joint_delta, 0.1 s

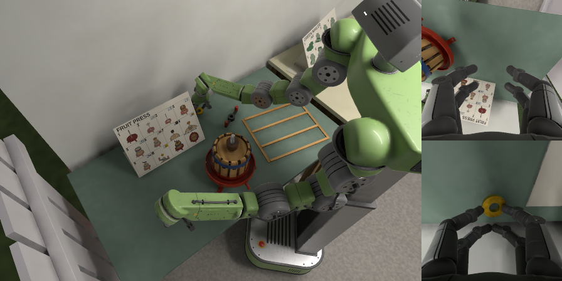R joints 20 24 18 42 149 84 92, 609 -419 4, 19 -18 -97, 70 71 0, 30, tips 18 -20 146, 18 26 147, -18 6 142, -18 -7 141. L joints 18 0 74 38 74 -140 -85, 559 265 227, 12 -30 -95, 63 76 -16, 51, tips 18 33 146, 18 -33 146, -18 -34 146, -18 33 146. Torso joints 780. Base. Camera 380 611 1220, 8 -55 -83, -99 -15 0

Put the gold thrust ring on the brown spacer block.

R500495510506494516492486t500501499i500493498m500509504r500490504 L500500499500499501500501i500500500m500499500r500501500 B500500500
